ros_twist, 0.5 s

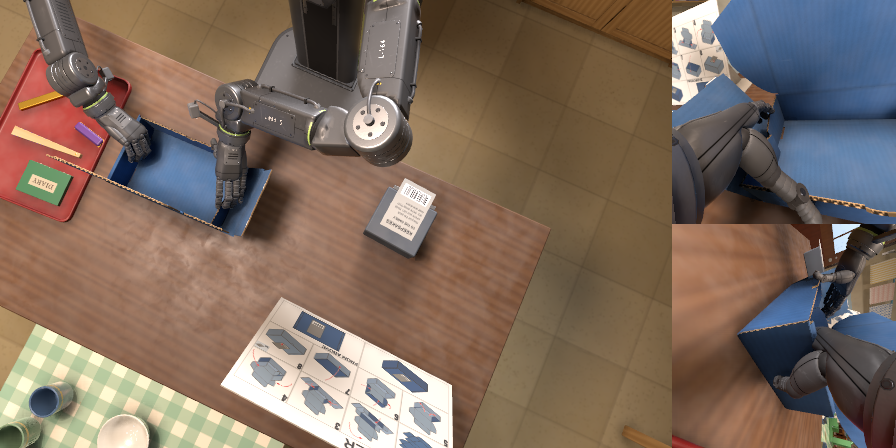R 517 -187 27, 48 5 -88, -3 100 4, 6, tips 9 30 103, 17 48 104, 4 49 104, -11 48 102, -23 49 92. L 498 14 65, 24 -38 -90, -86 -51 -1, 81, tips 16 31 89, 18 -110 90, 3 -111 91, -11 -111 88, -26 -105 71. Base. Camera 607 341 1047, -12 -5 -99, -41 91 1

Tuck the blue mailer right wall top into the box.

right_twist: {linear: {x: 0.000, y: 0.001, z: 0.001}, angular: {x: -0.01, y: -0.01, z: 0.00}}
right_gripper: {position: 0.010}
right_thumb: {thumb_x: -0.006, thumb_y: -0.021, thumb_z: 0.005}
right_index: {index_x: 0.000, index_y: 0.009, index_z: 0.001}
right_middle: {middle_x: 0.000, middle_y: 0.006, middle_z: 0.000}
right_ring: {ring_x: -0.001, ring_y: 0.008, ring_z: 0.001}
right_little: {little_x: 0.002, little_y: 0.006, little_z: 0.000}
left_twist: {linear: {x: -0.001, y: 0.000, z: 0.000}, angular: {x: 0.00, y: 0.00, z: 0.00}}
left_gripper: {position: 0.081}
left_thumb: {thumb_x: 0.000, thumb_y: 0.000, thumb_z: 0.000}
left_index: {index_x: 0.000, index_y: 0.000, index_z: 0.000}
left_middle: {middle_x: 0.002, middle_y: 0.000, middle_z: 0.000}
left_ring: {ring_x: 0.000, ring_y: 0.000, ring_z: 0.000}
left_little: {little_x: 0.000, little_y: 0.000, little_z: 0.000}
cmd_vel: {linear: {x: 0.000, y: 0.000}, angular: {z: 0.000}}
